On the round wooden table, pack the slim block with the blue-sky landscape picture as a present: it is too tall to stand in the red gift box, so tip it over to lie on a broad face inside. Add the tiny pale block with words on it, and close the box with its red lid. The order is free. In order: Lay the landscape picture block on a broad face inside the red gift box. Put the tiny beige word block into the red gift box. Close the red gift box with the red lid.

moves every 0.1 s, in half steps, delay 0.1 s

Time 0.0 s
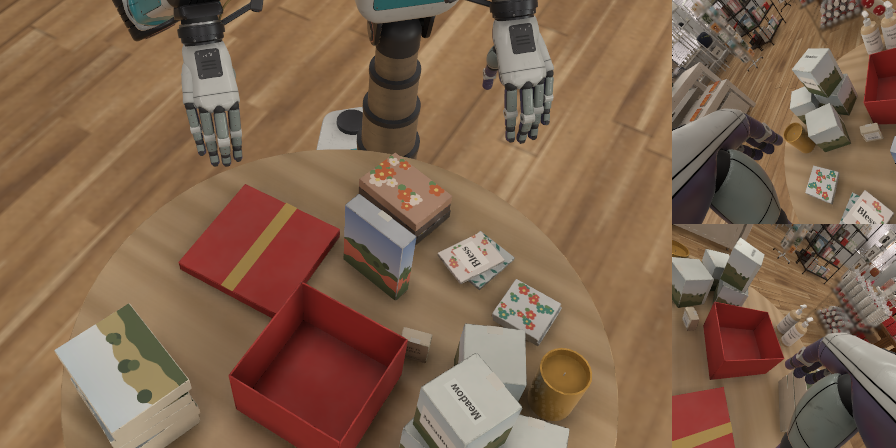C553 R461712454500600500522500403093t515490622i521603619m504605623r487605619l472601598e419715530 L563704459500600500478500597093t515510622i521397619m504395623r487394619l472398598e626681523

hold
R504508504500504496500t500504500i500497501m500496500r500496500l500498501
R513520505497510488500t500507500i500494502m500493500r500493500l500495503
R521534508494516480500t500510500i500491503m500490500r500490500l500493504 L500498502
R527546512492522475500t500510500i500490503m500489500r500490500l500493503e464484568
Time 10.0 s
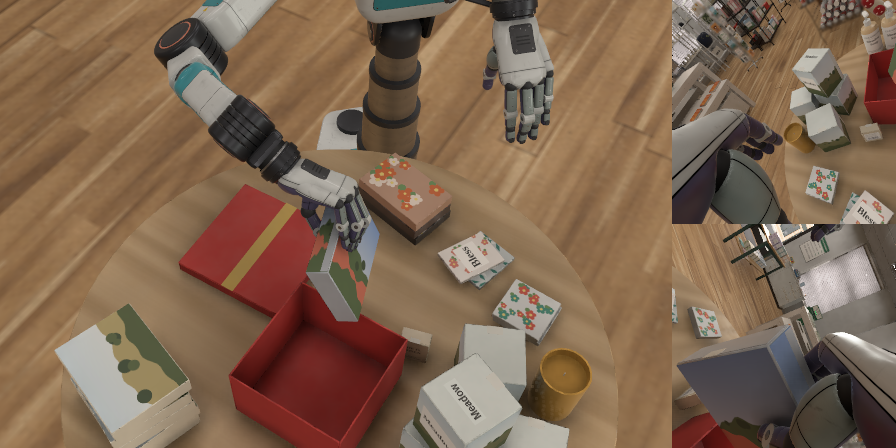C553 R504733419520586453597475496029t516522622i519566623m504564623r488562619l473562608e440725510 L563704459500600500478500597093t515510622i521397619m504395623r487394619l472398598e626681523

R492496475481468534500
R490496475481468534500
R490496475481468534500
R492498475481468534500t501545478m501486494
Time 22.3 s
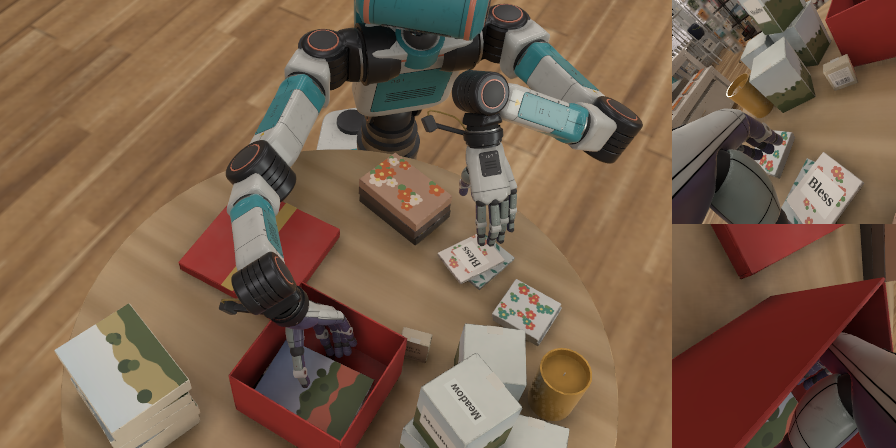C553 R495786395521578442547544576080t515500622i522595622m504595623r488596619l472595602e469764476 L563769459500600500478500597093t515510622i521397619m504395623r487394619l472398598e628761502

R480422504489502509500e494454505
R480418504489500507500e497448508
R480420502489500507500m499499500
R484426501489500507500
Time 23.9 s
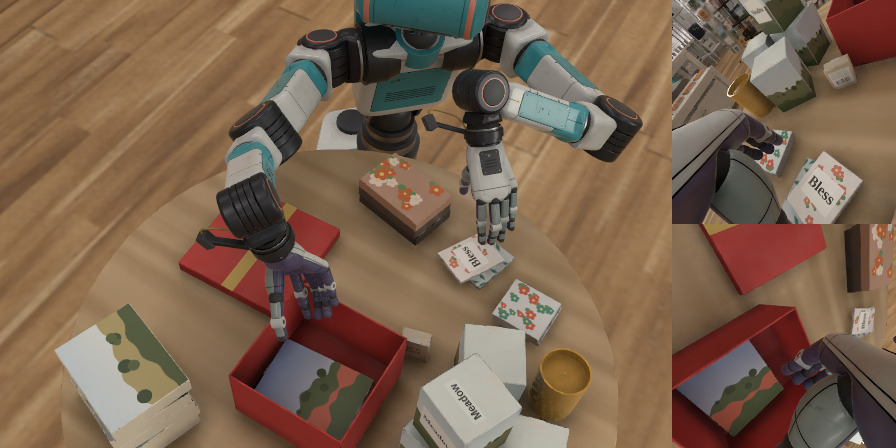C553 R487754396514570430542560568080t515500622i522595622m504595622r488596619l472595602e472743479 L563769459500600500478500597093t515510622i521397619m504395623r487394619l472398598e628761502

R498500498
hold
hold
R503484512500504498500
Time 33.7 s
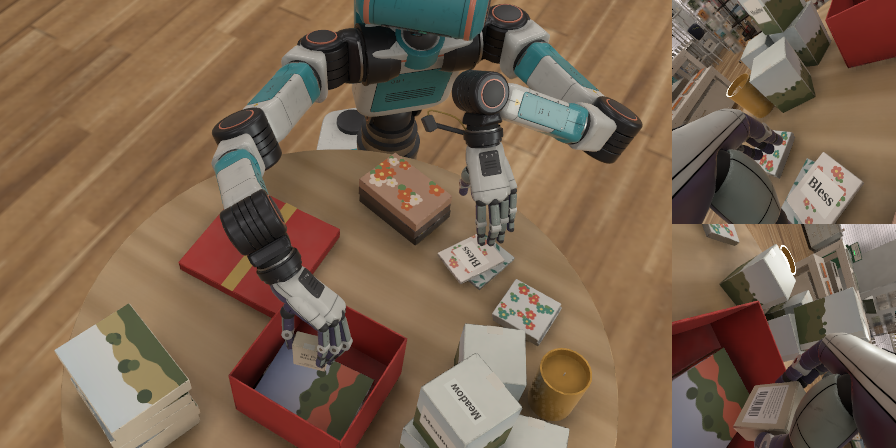C553 R494757387488591459596500471045t515515622i521574623m504575623r488567619l472569608e464748481 L563769459500600500478500597093t515510622i521397619m504395623r487394619l472398598e628761502

R500514502
R500532500
R500550500
R498558502e469532507
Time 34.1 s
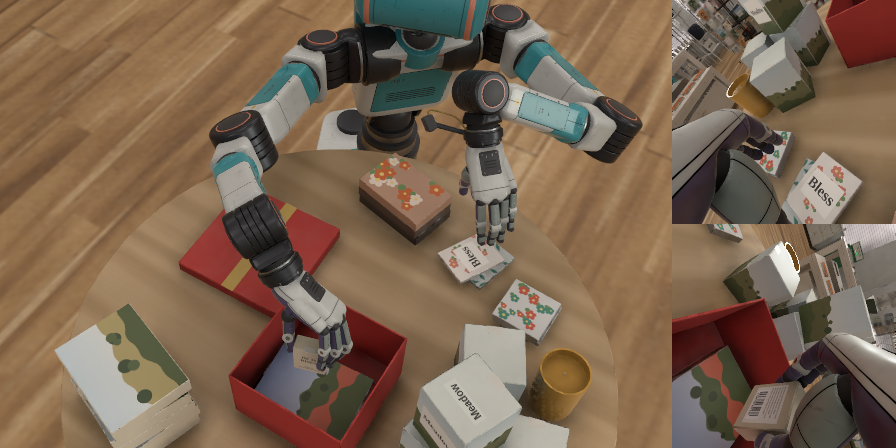C553 R494761387487590459596500471045t515515622i521574623m504575623r488567619l472569608e462751481 L563769459500600500478500597093t515510622i521397619m504395623r487394619l472398598e628761502

R498556502e472526507
R500550502
R500542502
R500534500
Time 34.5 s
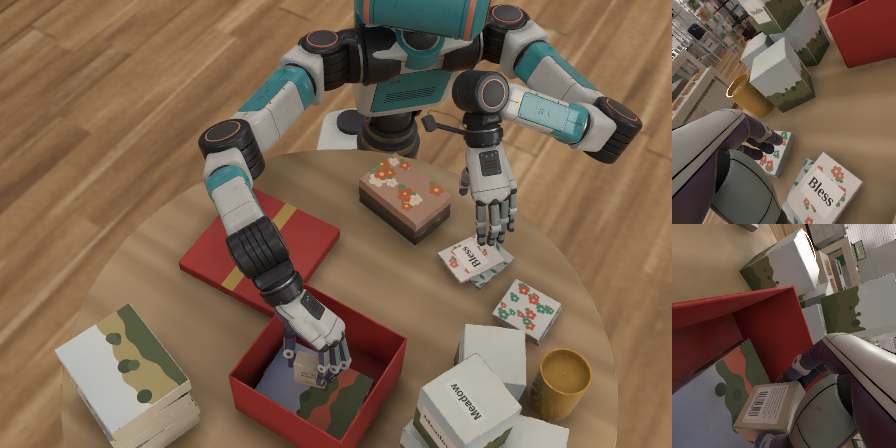C553 R494773387487590459596501471045t515515622i521574623m504575623r488567619l472569608e456758482 L563769459500600500478500597093t515510622i521397619m504395623r487394619l472398598e628761502

R500524500
R500516502
hold
R500500502
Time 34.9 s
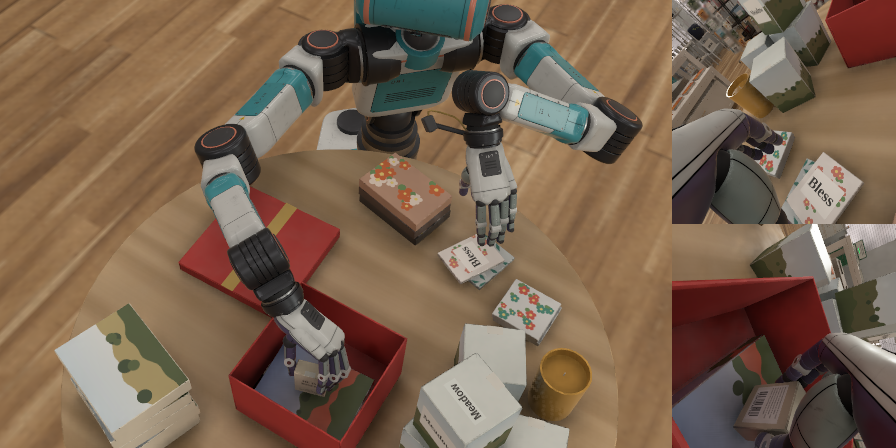C553 R494780387487590459596500471045t515515622i521574623m504575623r488567619l472569608e454761483 L563769458500600500478500597093t515510622i521397619m504395623r487394619l472398598e628761502

L500498502
R500500500
R498498500t502520496i499485498m500495499 L498498498
Rt500507499i500495499m500498499
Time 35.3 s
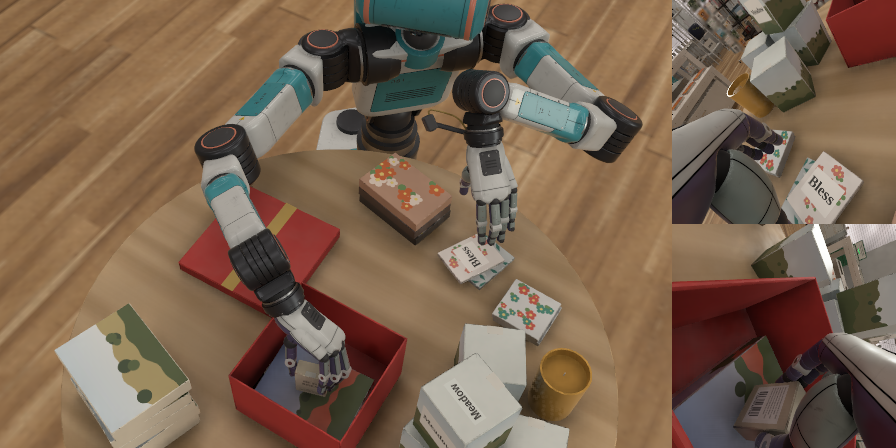C553 R494780387488590459596500471045t515515622i521573623m504575623r488567619l472569608e454761483 L563769459500600500478500597093t515510622i521397619m504395623r487394619l472398598e628761502

Rt500499500i501500500m500501500
Ri500501500r500501500l500501500
Rt500499500m500501500r500502500l500502500
R502500502t500499500m500501500r500502500
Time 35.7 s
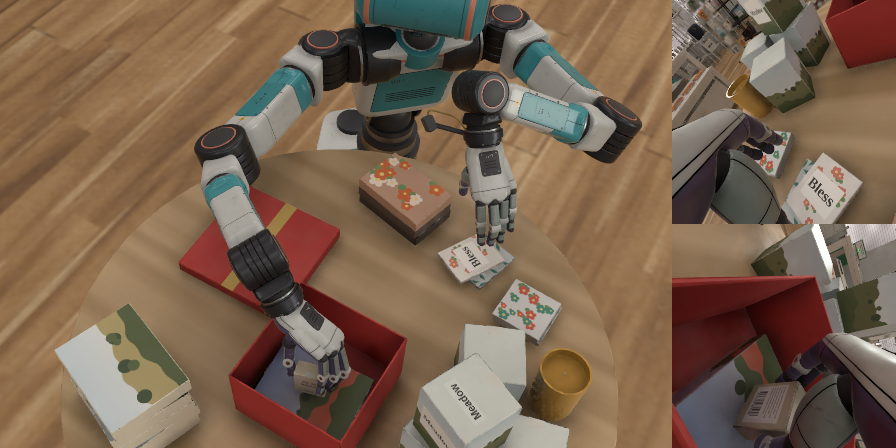C553 R494780387487590459596500471048t515513623i521576623m504576623r488567619l472569608e454761483 L563769458500600500478500598093t515510622i521397619m504395623r487394619l472398598e628761502

Rt500497500i500502500m500503500r500504500l500504500
Rt500495499i500507499m500506500r500508500l500508499
Rt500493499i500511499m500509500r500513500l500514498
Ri500510500m500509500r500515500l500514497
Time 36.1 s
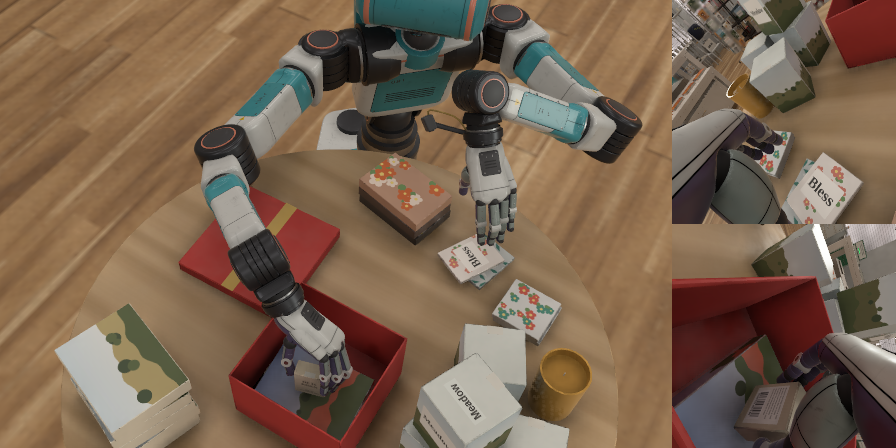C553 R494780387487590459596500471057t515509622i521580623m504581623r488574620l472576607e454761483 L563769459500600500478500597093t515510622i521397619m504395623r487394619l472398598e628761502

Rt500499500r500512500l500511497
Rm500502500
Rt500502500
hold
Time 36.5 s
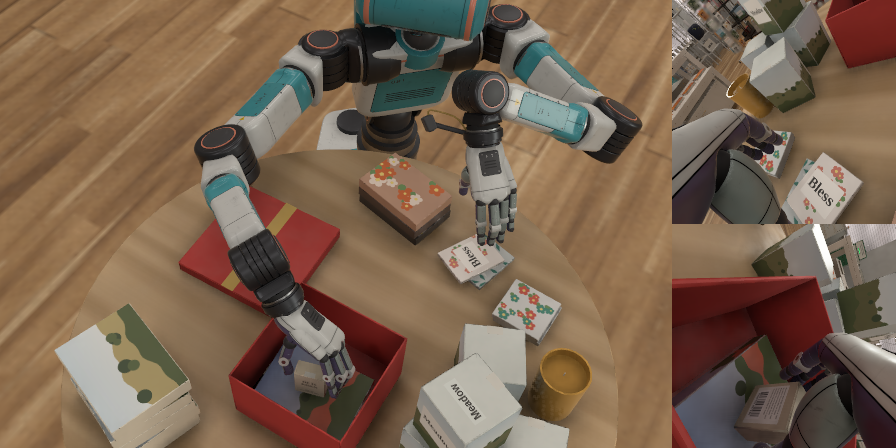C553 R494780387487590459596500471067t515507622i521588623m504588623r488588620l472589604e454761483 L563769459500600500478500597093t515510622i521397619m504395623r487394619l472398598e628761502

hold
hold
hold
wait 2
L500498502
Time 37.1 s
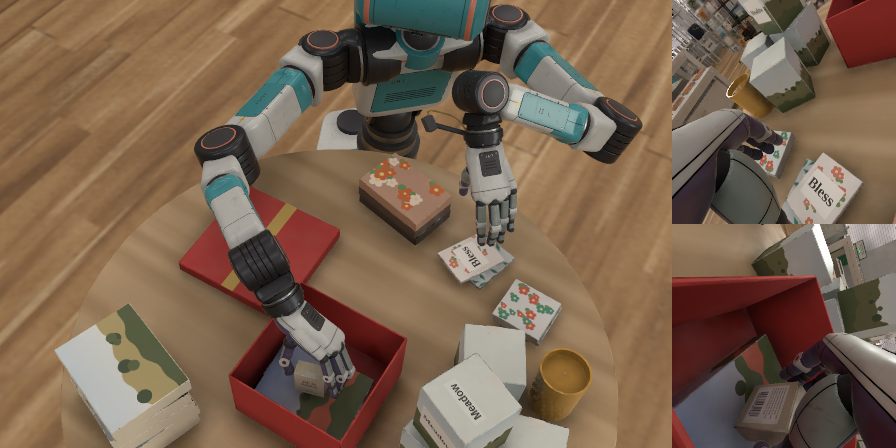C553 R494780387487590459596500471066t515507622i521588623m504588623r488588620l472589604e454761483 L563769459500600500478500598093t515510622i521397619m504395623r487394619l472398598e628761502

R500496500
R502486500
R502474502
R502458502
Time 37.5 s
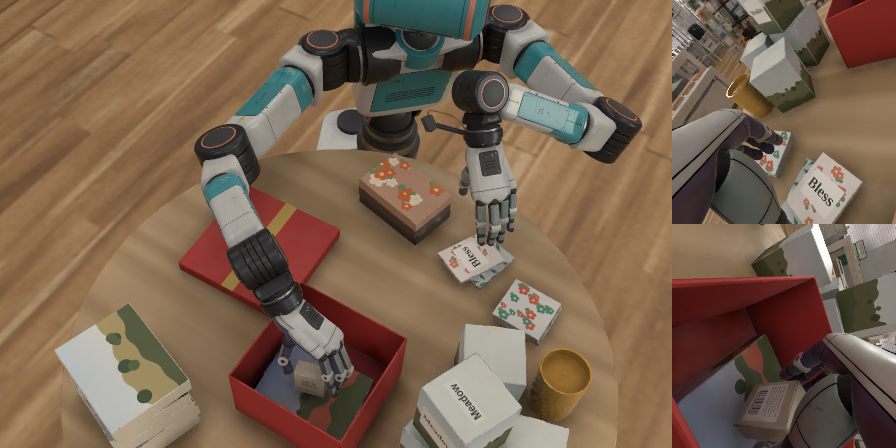C553 R494779387487590459596500471066t515507622i521588623m504588623r488588620l472589604e454761483 L563769459500600500478500597093t515510622i521397619m504395623r487394619l472398598e628761502

R500446502
R500430504
R499420510
R498420524e507456505
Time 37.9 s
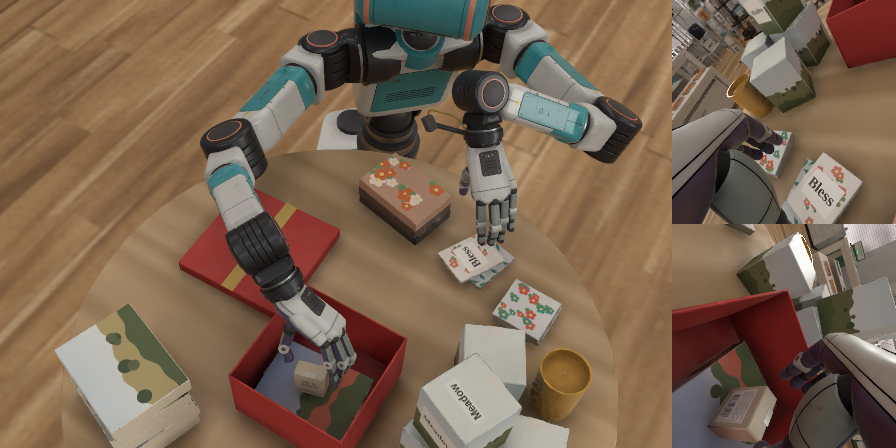C553 R494767387488590459596500471066t515507622i521588623m504588623r488588620l472589604e458755482 L563769459500600500478500597093t515510622i521397619m504395623r487394619l472398598e628761502

R499428536e489464515
R498440540
R500452538
R499460532
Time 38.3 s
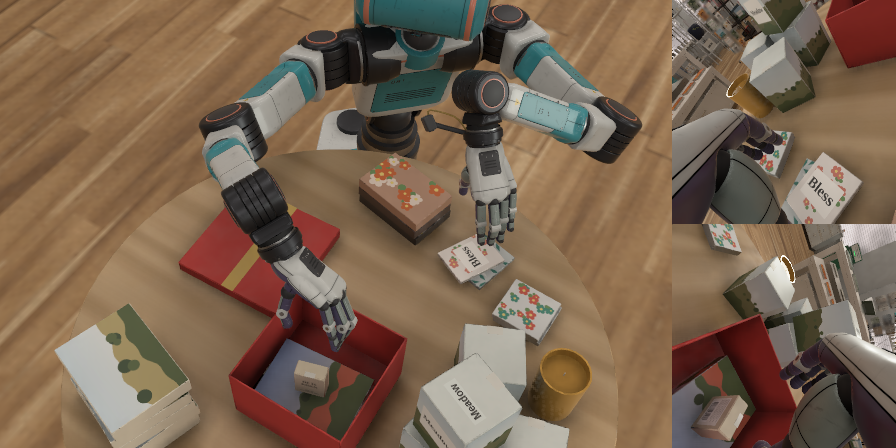C553 R494752394487590459596500471066t515507622i521588623m504588623r488588620l472589604e457747484 L563769459500600500478500597093t515510622i521397619m504395623r487394619l472398598e628761502

R498468526
R501482516
hold
hold
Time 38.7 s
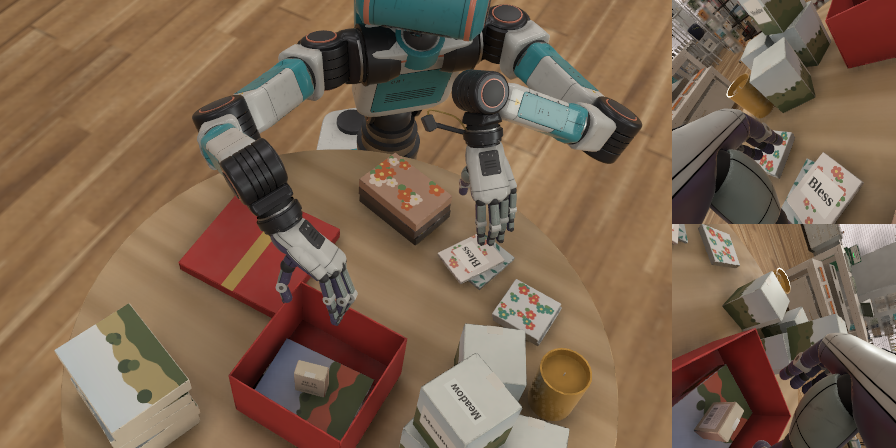C553 R494745399487590459596500471066t515507622i521588623m504588623r488588620l472589604e455745486 L563769459500600500478500597093t515510622i521397619m504395623r487394619l472398598e628761502

hold
Le511484507
Le522452518
Le524438524
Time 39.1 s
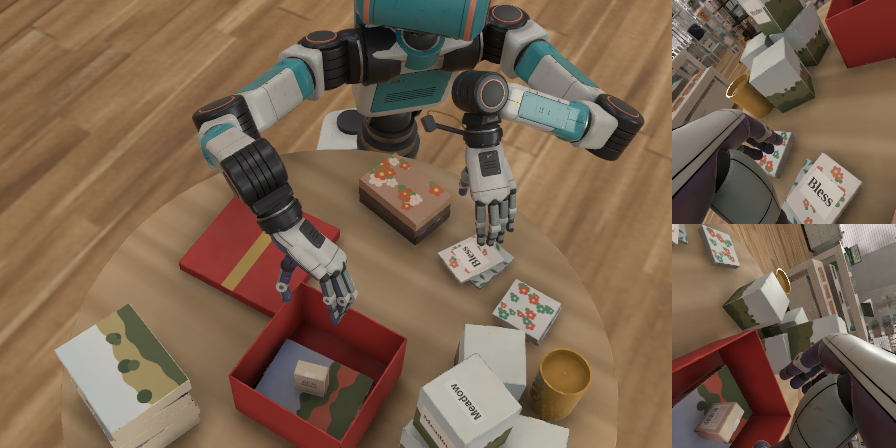C553 R494745399487590459596500471066t515507622i521588623m504588623r488588620l472589604e455745486 L563769459500600500478500598093t515510622i521397619m504395623r487394619l472398598e628759502

Le523432528
Le521434530
Re500498500 Le513434531
Le507434531
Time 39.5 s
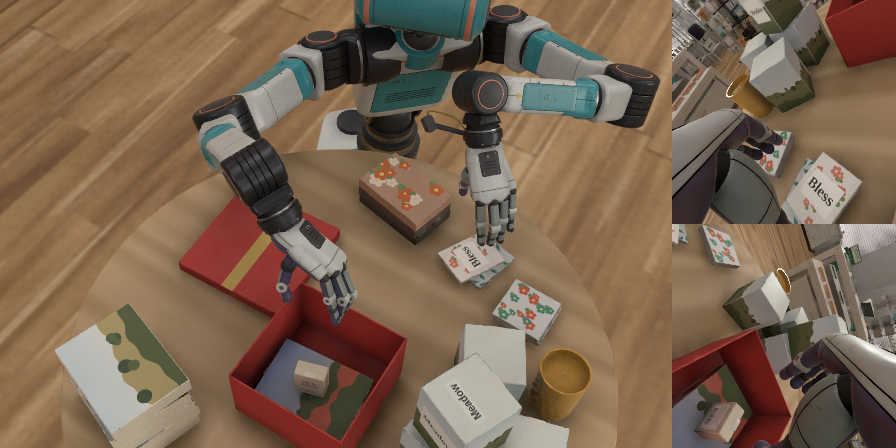C553 R494745399487590459596500471066t515507622i521588623m504588623r488588620l472589604e455745486 L563769459500600500478500597093t515510622i521397619m504395623r487394619l472398598e633745508

Le503434534
Le501446530
hold
hold
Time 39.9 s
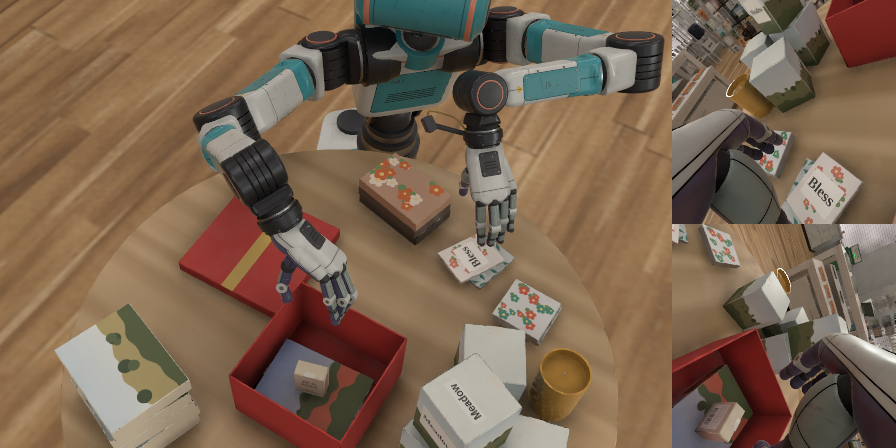C553 R494745399487590459596500471066t515507622i521588623m504588623r488588620l472589604e455745486 L563769459500600500478500597093t515510622i521397619m504395623r487394619l472398598e634731515

hold
R498500500
hold
Lt505498501i500498499m500499500
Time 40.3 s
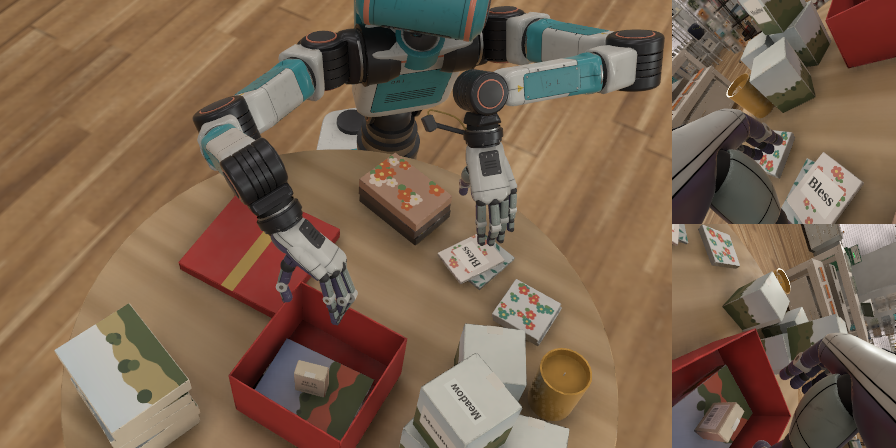C553 R494745399487590459596500471066t515507622i521588623m504588623r488588620l472589604e455745486 L563769459500600500478500597093t515510622i521397619m504395623r487394619l472398598e634730516

Lt531480502i501488494m500492498r500497499
Lt555450491i503474485m500476491r499489495l498496497
L500498502t553424471i505469477m500470486r497478487l495493495
R500500500 Lt518414455i504479483m500470482r496472479l491487489
